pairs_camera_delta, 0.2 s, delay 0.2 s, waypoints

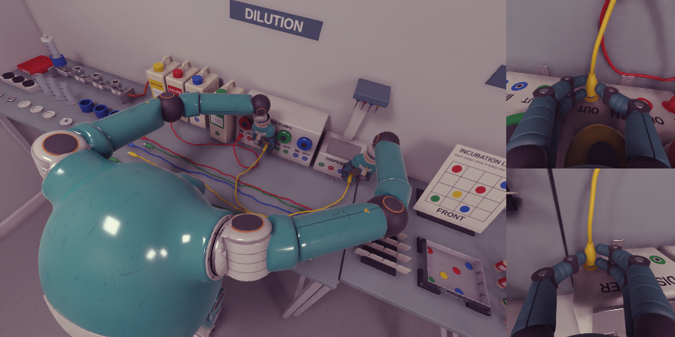R 385 35 965, -13 49 86, -92 -39 9, 11, tips 0 -14 145, 12 15 146, -12 13 146. L 53 -94 1038, 12 53 84, -91 -27 31, 10, tips 0 15 145, 12 -13 147, -12 -12 147. Base. Camera 784, 8 -64 -76

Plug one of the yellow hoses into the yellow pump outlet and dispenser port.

R: position x=-4 y=+8 z=+0 rotation rx=+3.9 ry=+2.7 rz=+0.8 grip=+4 thumb thumb_x=+0 thumb_y=-2 thumb_z=-1 index index_x=+0 index_y=+2 index_z=-1 middle middle_x=+0 middle_y=+2 middle_z=-1 | L: position x=-4 y=+8 z=+0 rotation rx=+2.5 ry=-0.4 rz=-2.1 grip=+5 thumb thumb_x=+0 thumb_y=+3 thumb_z=-1 index index_x=+0 index_y=-3 index_z=+0 middle middle_x=+0 middle_y=-3 middle_z=-1 | base forward=-1 left=+0 turn_left=+0.0
